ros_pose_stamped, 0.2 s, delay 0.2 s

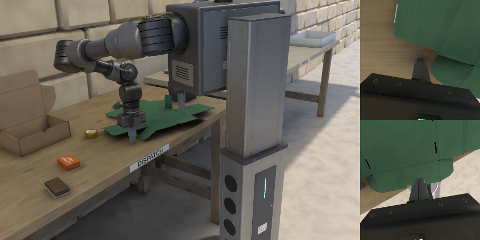R 370 -47 111, 5 -3 -100, -1 -100 3, 0. L 369 213 16, 3 3 -100, 5 -100 -3, 0. Base. Camera -861 831 645, 76 -53 -37, -58 -81 -3
right_pose: {position: {x: 0.3696, y: -0.0475, z: 0.1112}, orientation: {x: 1.000, y: -0.007, z: 0.026, w: 0.014}}
right_gripper: {position: 0.0000}
left_pose: {position: {x: 0.3686, y: 0.2133, z: 0.0156}, orientation: {x: -1.000, y: -0.024, z: -0.013, w: 0.013}}
left_gripper: {position: 0.0000}
base: {forward: 0.0000, left: 0.0000, turn_left: 0.000}

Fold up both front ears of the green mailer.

right_pose: {position: {x: 0.3708, y: -0.0476, z: 0.0925}, orientation: {x: 1.000, y: -0.011, z: 0.017, w: 0.011}}
right_gripper: {position: 0.0050}
left_pose: {position: {x: 0.3687, y: 0.2136, z: 0.0157}, orientation: {x: -1.000, y: -0.024, z: -0.013, w: 0.013}}
